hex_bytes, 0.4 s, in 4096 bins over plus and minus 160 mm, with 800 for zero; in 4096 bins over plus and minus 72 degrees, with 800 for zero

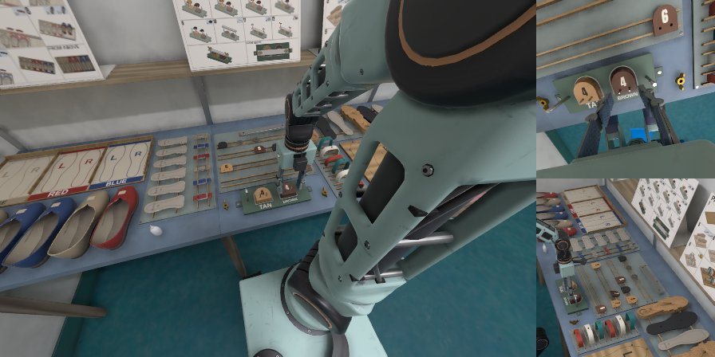R 75 485 374, 0 100 0, 97 0 25, 56. Base. Camera 552, 0 77 64, 100 0 0

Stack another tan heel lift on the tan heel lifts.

A378F65D8800807810974800800800
